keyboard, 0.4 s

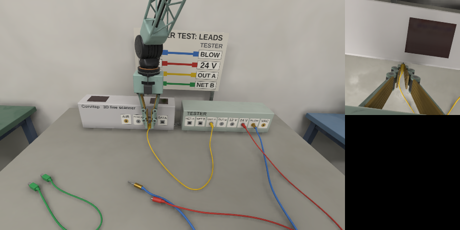R -85 437 696, 0 100 -2, 100 0 3, 13. Camera 507, 3 49 87, 100 -5 0

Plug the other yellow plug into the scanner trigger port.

> w1 x13
